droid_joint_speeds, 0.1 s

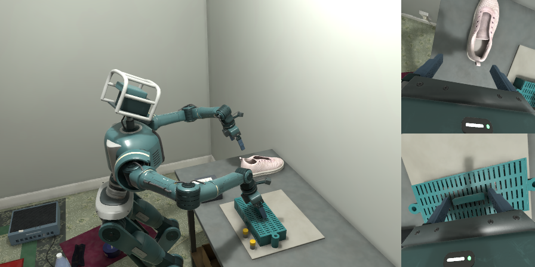R joints 102 53 -110 94 -96 61 32, 564 -280 85, 36 6 -93, 20 -98 2, 88. L joints 84 31 -67 93 -116 103 70, 555 153 184, 35 9 -93, 26 -97 1, 110. Torso joints 306. Base. Camera 205 -1525 1133, 8 88 -46, 99 -11 -4

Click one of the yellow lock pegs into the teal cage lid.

[0.24, 0.29, 0.07, 0.30, 0.06, 0.28, 0.04, 0.56, 0.00, 0.00, 0.00, 0.00, 0.00, 0.00, 0.00, 0.00, 0.000, 0.000, 0.000, 0.00]
